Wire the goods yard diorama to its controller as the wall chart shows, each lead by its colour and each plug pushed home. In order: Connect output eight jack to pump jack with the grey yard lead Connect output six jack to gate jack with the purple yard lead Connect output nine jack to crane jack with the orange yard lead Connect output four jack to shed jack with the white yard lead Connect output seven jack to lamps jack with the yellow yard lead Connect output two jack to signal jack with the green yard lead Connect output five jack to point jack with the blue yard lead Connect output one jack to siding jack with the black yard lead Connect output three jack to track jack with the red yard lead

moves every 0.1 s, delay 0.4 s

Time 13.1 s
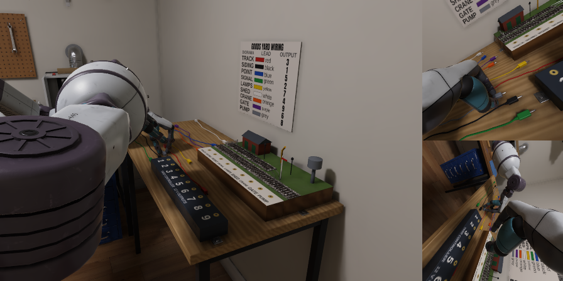C519 R460562455560574530456500590017t521532653i523584655m508554593e461526305 L451600527505600492411501455002t521460653i524430656m508446593e316578546

Lm500500496
Lm500500496
Lm500500496
hold
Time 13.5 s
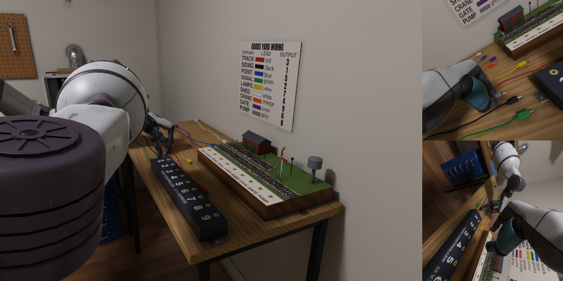C519 R460562455560574530456500590017t521532653i523584655m508554593e461526305 L451600527505600492411501455000t521457653i524430655m508446590e316578546

L499501500m500500496
L499495500e502495504
L500486500t503487496m500500496e505492505
L502477500
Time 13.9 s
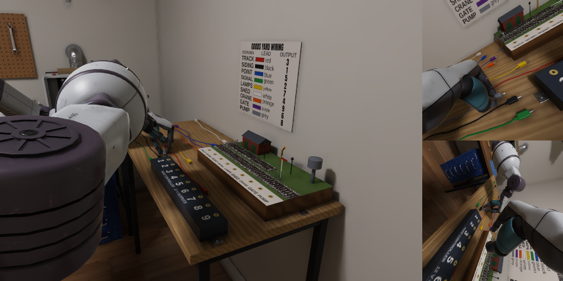C519 R460562455560574530456500590017t521532653i523584655m508554593e461526305 L451600527505600492411501455000t521457653i524430655m509446585e316578546

L506472499498500498500m500499498
L512468499495500495500
L521464498492499492500
L528461498490499490500
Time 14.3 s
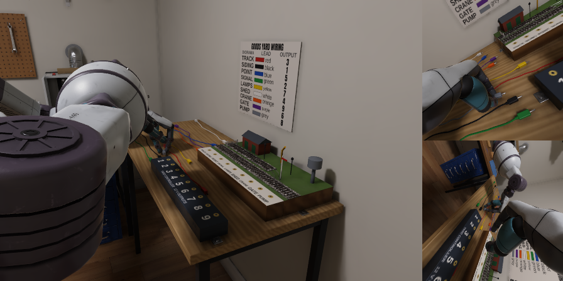C519 R460562455560574530456500590017t521532653i523584655m508554593e461525305 L451597527504600492411500455000t521457653i524430655m509446581e318575548

L533461497489499489500
L535461496488499488500
L535462495488498488500
L535462496489498487500
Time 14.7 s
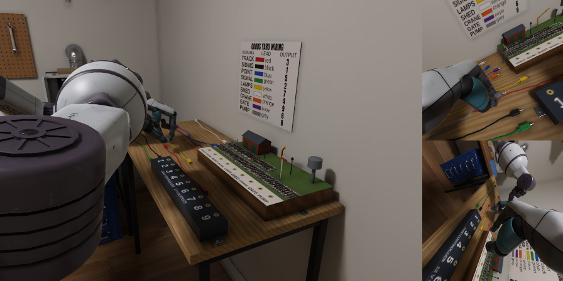C519 R459562455560574530456500590017t521532653i523584655m508554593e461526305 L458582526513598484411504454000t521457653i524430655m509445579e325575547

R500499500 L536462496489499487500e525503490
R500498500 L535464496489499488500e526502490
R499491503500498500500 L534464496489498488500
R498479507500496500500 L533467496489498488500
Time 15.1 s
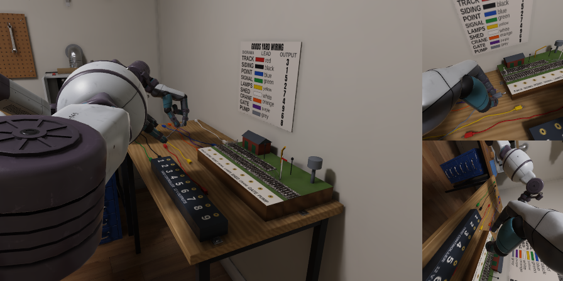C519 R460562455560574529456500590017t521532653i523584655m508554593e461526305 L473565524529590468413511451000t521457653i524430655m509445579e336576543

R497475517500495500500 L530465498489499488500
R493482530499495500500 L527462502489499488500
R490490540499494500500e518495541 L514461511489498487500
R490494543500494500500e516496543 L494465522489498487500
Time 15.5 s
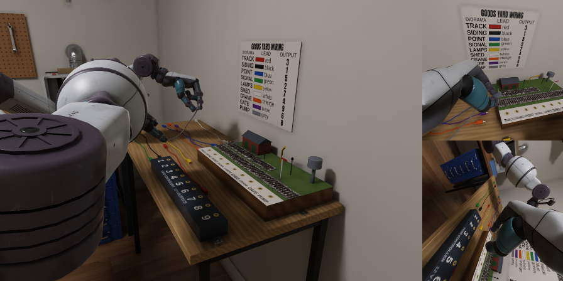C519 R459559456560574531455500589017t521532653i523584655m508554593e462523306 L489549522545578455417518448000t521457653i524430655m509445579e348577539

R489497543500494500500 L475471531489498487500
R489497542500494500500 L463478534488498487500
R489498542501494500500 L458485534489499488500
R490498542501494500500 L457487533491499490500
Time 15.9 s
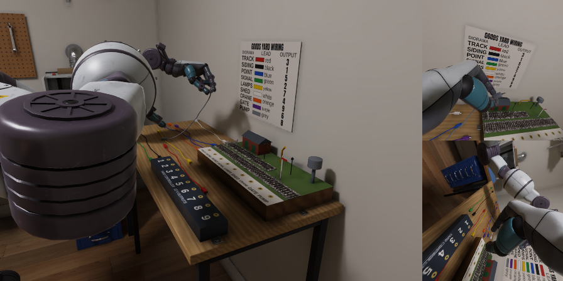C519 R456552469557574535447500585017t521532653i523584655m508554593e469521322 L498532524557561445421523443000t521457653i524430655m509445579e354578536

R490499542500495500500e506498543 L458486533493499494500
R490499542500495500500e504498543 L459485533
R489499542501494500500e502498541 L458485533499501499500
R489499542501494500500 L458484532
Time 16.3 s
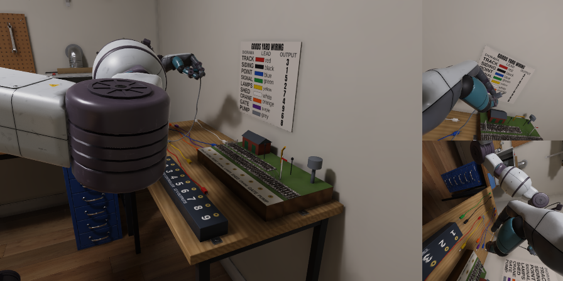C519 R451551488554574540440500580017t521532653i523584655m508554593e473522341 L483522537568540439427528438000t521457653i524430655m509445579e339583537

R490499542501494500500 L461481531
R490499542500494500500 L463475530
R490499542500494500500 L469467525
R490498543501494500500 L477457519
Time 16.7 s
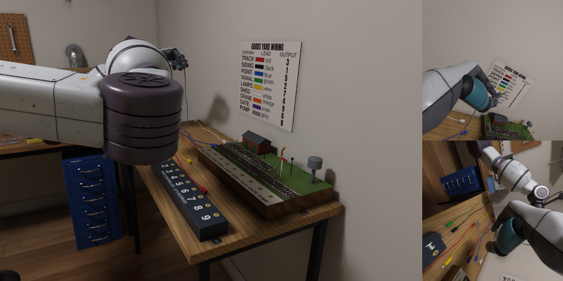C519 R446550506550575544434500575017t521532653i523584655m508554593e474520359 L465515551570535437428528436000t521457653i524430655m509445579e325581542

R490499542501494500500e494495539 L486451512
R491499541501494499500 L494447506
R491498540501494499500 L499448502
R491499538500495500500 L500451500
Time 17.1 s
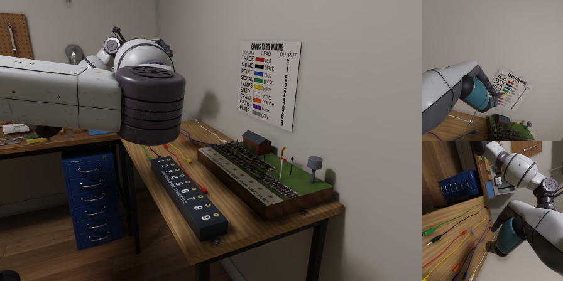C519 R442550524546575548428500569017t521532653i523584655m508554593e472520377 L450503562570534437428528436000t521457653i524430655m509445579e319573550

R492499533500496500500 L500458500
R493499527501496500500 L500465501
R496499517 L500477500
R498500507501499500500 L501489499
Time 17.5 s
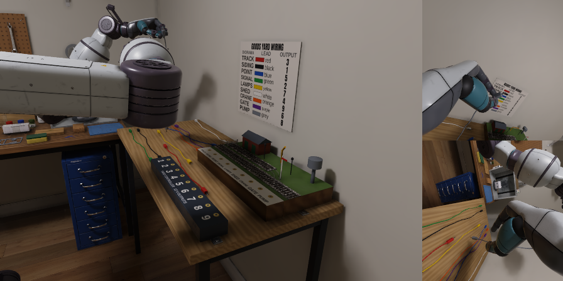C519 R437550542542574552422500563017t521532653i523584655m508554593e468518394 L448481565569535437428528437000t521457653i524430655m509445579e324559558

hold
hold
hold
hold
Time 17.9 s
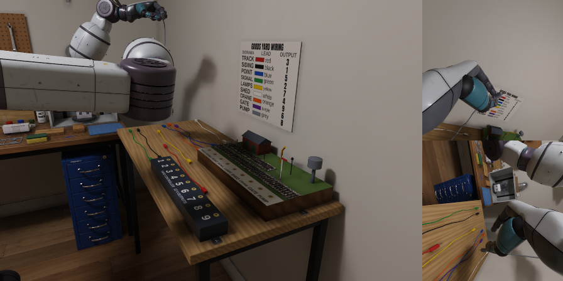C519 R435549552540574554419500559017t521532653i523584655m508554593e465518401 L448468565569535437428528436000t521457653i524430655m509445579e328551561

hold
hold
hold
hold
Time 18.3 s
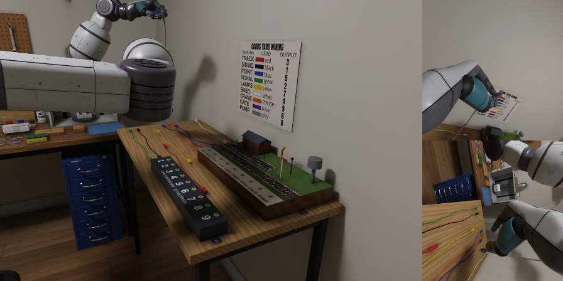C519 R435549552539574554419500559017t521532653i523584655m508554593e465519401 L448468565569535437428528436000t521457653i524430655m509445579e328552560

hold
hold
hold
hold
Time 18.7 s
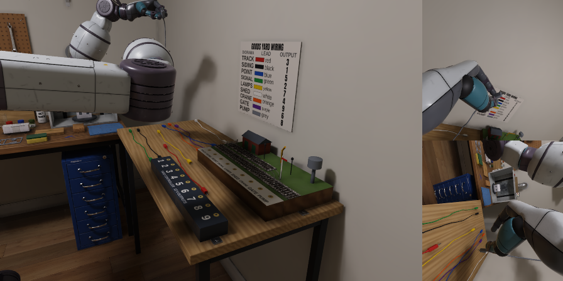C519 R435549552539574554419500559017t521532653i523584655m508554593e465519401 L448468565569534437428528436000t521457653i524430655m509445579e328552560

hold
hold
hold
hold
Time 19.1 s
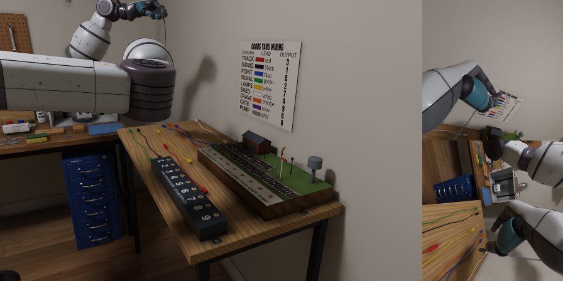C519 R435549552539574554419500559017t521532653i523584655m508554593e465519401 L448468565569534437428528436000t521457653i524430655m509445579e328552560

hold
hold
hold
hold
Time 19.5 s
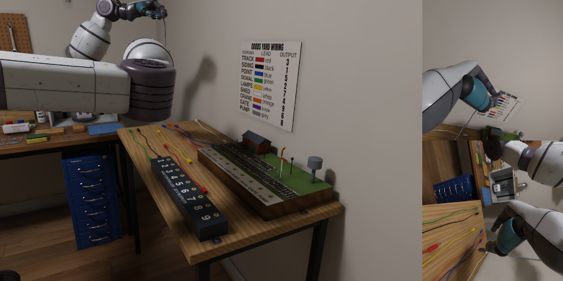C519 R435549552539574554419500559017t521532653i523584655m508554593e465519401 L448468565569534437428528436000t521457653i524430655m509445579e328552560

hold
hold
hold
hold
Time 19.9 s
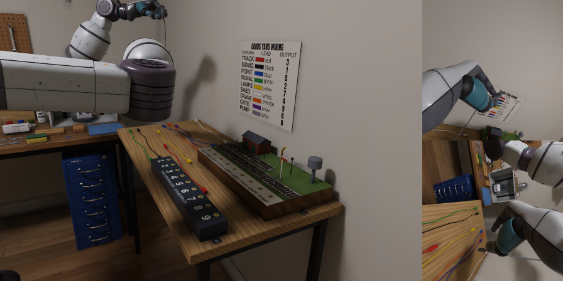C519 R435549552539574554419500559017t521532653i523584655m508554593e465519401 L448468565569534437428528436000t521457653i524430655m509445579e328552560

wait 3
R506509507500502499500e498500505
R512520515501505498500e495505510
R516528521502506497500
R517530523502507496500
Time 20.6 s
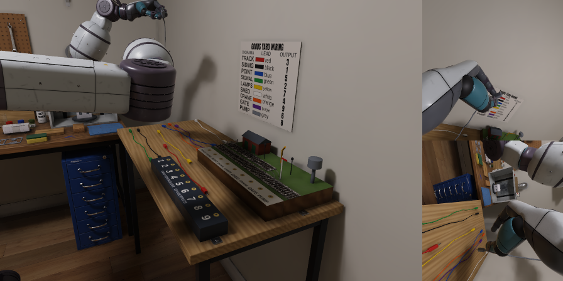C519 R435549552539574554419500559017t521532653i523584655m508554593e465519401 L448468565569534437428528436000t521457653i524430655m509445579e328552560

R517526521502507496500
R516520519502506497500
R515512516
R513507514
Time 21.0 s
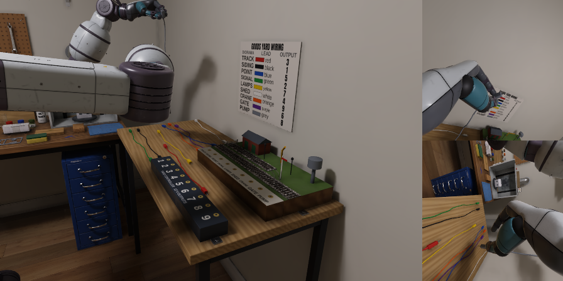C519 R440558559545572552423501564017t521532653i523584655m508554593e462523407 L448468565569534437428528436000t521457653i524430655m509445579e328552560

R512504512
R509503509
R506501505
hold
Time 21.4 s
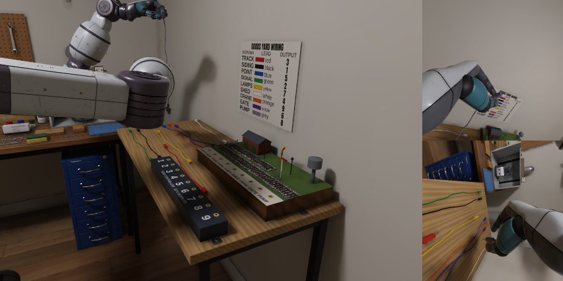C519 R447565566551570550428503569017t521532653i523584655m508554593e459526412 L448468565569534437428528436000t521457653i524430655m509445579e328552560

hold
hold
hold
R499499499t500502500i500499500
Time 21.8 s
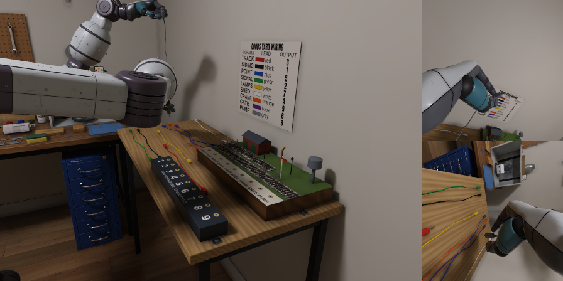C519 R450566570551570550428503569017t521532653i523584655m508554593e458526414 L448468565569534437428528436000t521457653i524430655m509445579e328552560

R498499497t500505500i500496500
R498499498t500505500
R499500499t500505500i500495500
Rt500504500i501495500
Rt500504500i501495500
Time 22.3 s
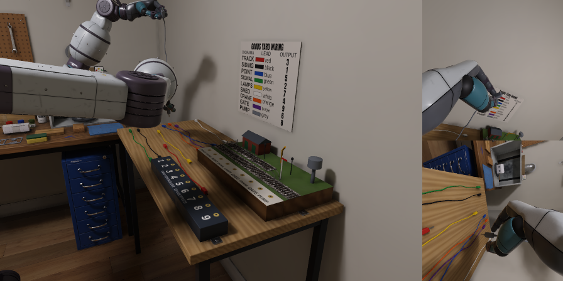C519 R450566569551570550428503569016t521532653i523584655m508554593e458526414 L448468565569534437428528436000t521457653i524430655m509445579e328552560

Rt500504500i501495500
Rt500504500i500496500
Rt500504500i500496500
Rt500504500i500495500
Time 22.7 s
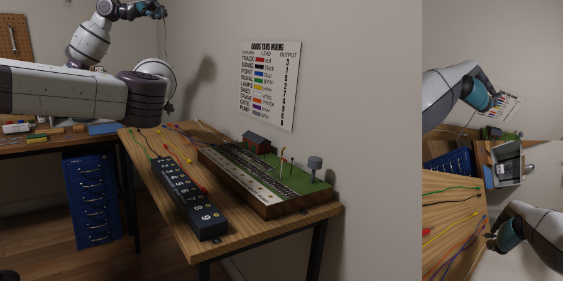C519 R449566569551570550428503569007t521538653i524578655m508554593e458526413 L448468565569534437428528436000t521457653i524430655m509445579e328552560

Rt500502500i501497500
Rt500507498i501493498m500500499
Rt502516494i503485494m500499496
Rt503522491i504479491
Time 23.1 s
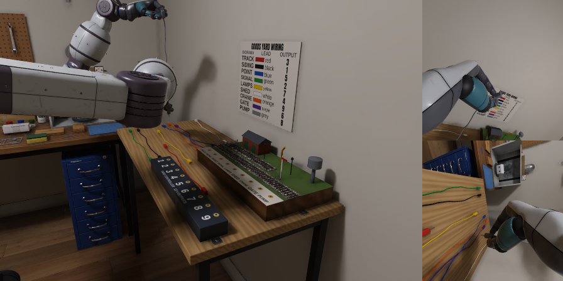C519 R449566569551570550428503569001t522542653i524573655m508554593e458526413 L448468565569534437428528436000t521457653i524430655m509445579e328552560

Rt503521492m500500496
Rt503521493m500500496
Ri502480492m500500496
Rm500500496
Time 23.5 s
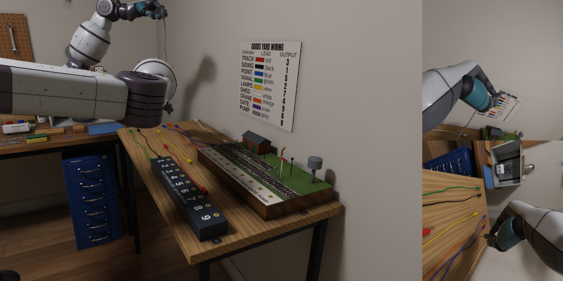C519 R449566569551570550428503569000t521544653i525571655m508554590e458526413 L448468565569534437428528436000t521457653i524430655m509445579e328552560

R500499499 L499501501501500500500t503484495i503517494m500499499
R497493494499499501500t505521493m500500496e504492496 L496509507507503496500t504480493i504521492
R494485489498498501500 L492518513512505493500t504479493i504522491
R493482486498498502500m500500496 L490523517514507491500
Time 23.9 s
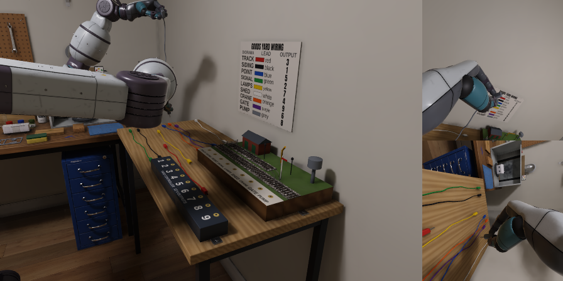C519 R449566569551570550428503569000t520545653i526570655m509554585e458526413 L448468565569534437428528436000t521457653i524430655m509445579e328552560

R493482486498498502500 L489522517515507491500
R494482486498498502500m500501498 L490523517515507491500
R494481486498498502500 L491523516515507491500
R493482486498498502500 L491523516516507492500
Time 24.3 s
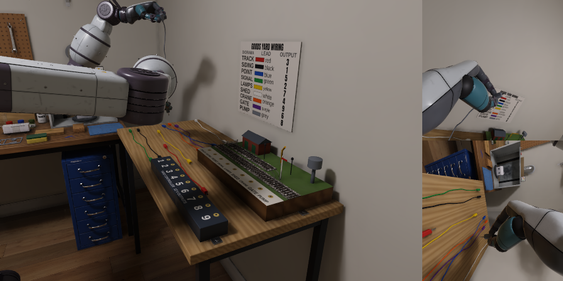C519 R448562566550571550427503568000t521545653i526571655m509554581e460522411 L446473568569538438428540444000t521457652i525431655m509444579e326557558

R493482486497498502500 L490523516516507492500
R493483486497498502500 L490522517515507491500
R493482487498499502500t506521493m500501500e505487492 L490523516515508491500
R493482487498498502500e505486492 L491523515515508492500
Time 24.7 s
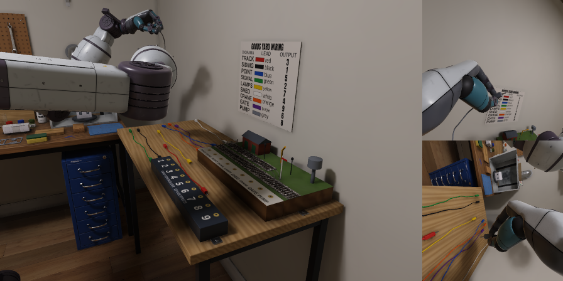C519 R445554559546573550425503566000t521545653i526571655m509555579e463518406 L441483576568543441430560462000t521457653i524431655m509444578e327564554

R494481487498498502500 L491523515515507492500
R494481487498498502500 L491524514515507492500
R494480488497498502500 L491525513516507492500
R494480489497498502500 L492526512516507492500
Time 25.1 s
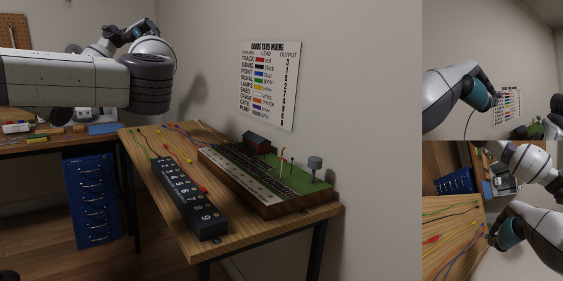C519 R441547553543576549423503564000t521545653i526571655m509555579e465513403 L437493583568547444436575485000t521457653i524431655m509444578e330567552

R495479491498498502500 L494527510515507492500
R496479492498498502500 L495528508515507492500
R497477493498498502500 L496529506515507492500
R497477495498498502500t506521492e500485501 L497530503515507491500
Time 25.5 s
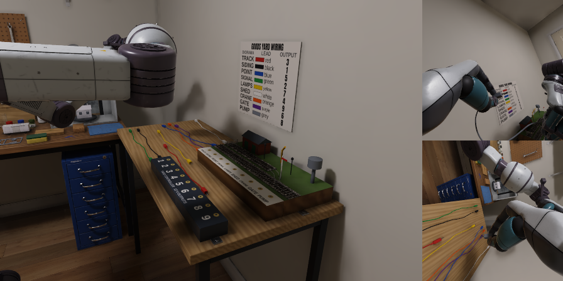C519 R439539548540579547421503561000t521545653i526571655m509556579e467509400 L433504589569551449446583509000t521457653i525431655m509444578e332568551

R498477497497499502500 L498530500515507491500
R499476500498499502500 L500530498515507491500
R499476501498498502500 L501530496514506490500
R501477503498498502500 L503530493514506490500
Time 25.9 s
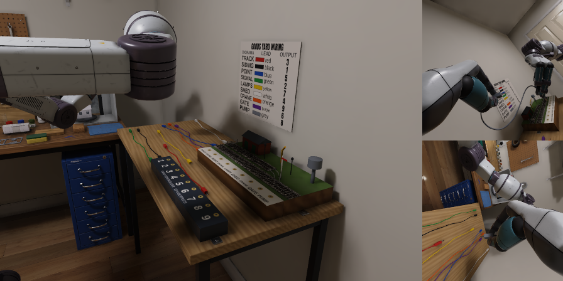C519 R437530544536581547419502559000t521545653i526571655m509556579e467504400 L431516592571552454459585533000t521457653i525431655m509444578e335569549

R502476505498498502500 L504529492514507490500
R502478507498498502500e494486513 L506527490515507490500
R503478509498498502500e493485514 L507527488515506490500
R504478510498498501500 L507527486514506490500e493505498
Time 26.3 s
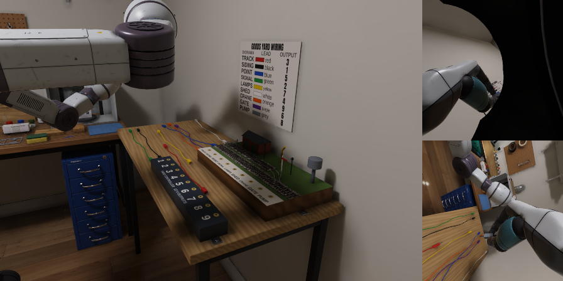C519 R436519544533583545418502557000t522545653i526571655m509556579e466499402 L431529591576551458476581554000t521457653i525431655m509444578e337573546

R504479511498498501500t507521492 L507527485514507490500e488503501
R504479512498499502500 L506526486514507490500e486502503
R504479512498499502500 L507525486514506490500e489503501
R505480512498498501500 L507526485514506490500e492504499
